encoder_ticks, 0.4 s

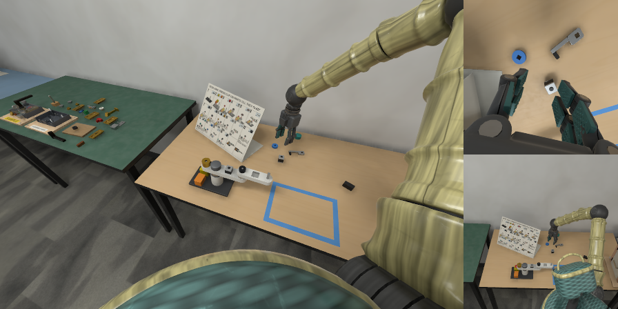R joints 139 37 4 101 -45 -44 88, 718 -472 127, 0 1 -100, -96 -27 0, 54. Torso joints 645. Base. Head -16 45. Camera 129 -23 696, 68 -19 -71, -27 -96 0
3635,2465,2091,3194,1533,1550,3048,54,645,0,0,2048,1867,2560

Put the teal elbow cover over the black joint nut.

3542,2518,2127,3023,1553,1496,2929,58,646,0,0,2048,1868,2560
